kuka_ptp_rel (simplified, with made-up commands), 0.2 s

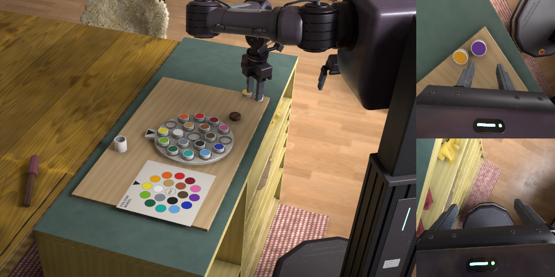R joints 4 12 -45 118 1 -101 45, 376 -25 87, 27 1 -96, 1 -100 -1, 110. L joints 75 55 -97 103 -74 -11 65, 419 243 57, 0 0 -100, -95 -31 0, 42. Torso joints 722. Base. Camera -1139 719 1100, 78 -16 -61, -19 -98 2

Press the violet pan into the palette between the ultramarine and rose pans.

R: PTP_REL {A1 0.07, A2 0.01, A3 -0.09, A4 0.08, A5 -0.01, A6 -0.11, A7 0.09}
L: PTP_REL {A1 0.94, A2 -3.41, A3 -1.01, A4 -3.22, A5 0.81, A6 0.93, A7 -7.58}
